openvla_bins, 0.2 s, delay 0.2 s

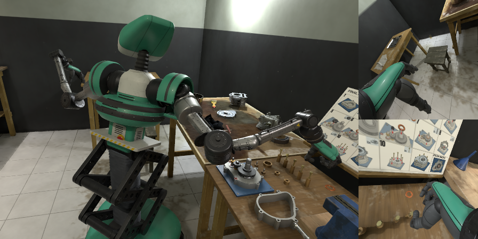R 550 178 876, 0 83 56, 92 22 -32, 25, tips 16 19 106, 16 75 107, 6 43 74, -10 40 66, -21 39 60. L -699 -246 1521, -6 92 39, -50 31 -81, 96, tips 15 12 123, 21 -106 124, 4 -106 125, -13 -107 122, -28 -104 102. Base. Camera 581, 6 -92 -39

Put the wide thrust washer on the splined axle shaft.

141 148 134 129 147 138 65 128 128 128 128 128 128 128 128 128 128 128 128 128 128 128 128 128 128 128 128 128 255 128 128 128 128 128 128 128 128 128 128 128 128 128 128 128 128 128 128
